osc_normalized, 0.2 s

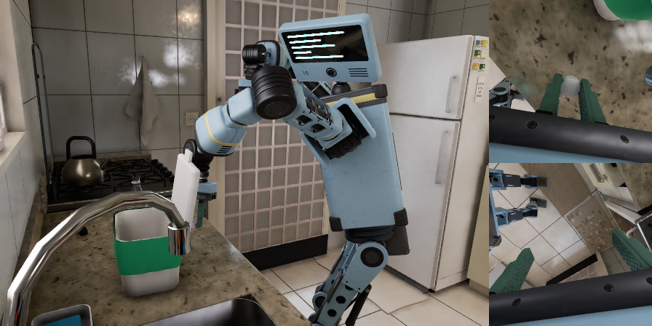R 360 64 1280, 0 0 -100, 93 36 0, 110. L 412 465 987, 0 18 -98, 100 1 1, 24. Camera -20 1321 1388, 30 -93 -23, -95 -31 2

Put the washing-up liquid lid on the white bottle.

[0.000, 0.000, 0.000, 0.000, 0.000, 0.000, -1.00, 0.146, -0.035, 0.240, 0.006, -0.001, 0.090, 1.00]
